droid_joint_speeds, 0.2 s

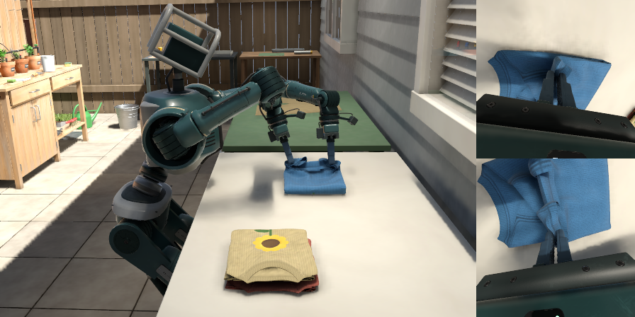R joints 119 -7 -108 96 -79 84 -85, 390 59 874, 32 -25 -91, 0 -97 26, 7. L joints 101 27 -98 83 -73 74 54, 529 60 870, 5 -27 -96, 0 -96 27, 8. Torso joints 247. Base. Camera 349 -1569 1387, -8 95 -30, 100 8 -3

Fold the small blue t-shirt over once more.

[-0.13, -0.31, -0.09, -0.33, 0.01, 0.09, -0.06, 0.93, -0.15, 0.24, 0.02, 0.11, -0.01, -0.16, -0.15, 0.93, 0.000, 0.000, 0.000, 0.00]
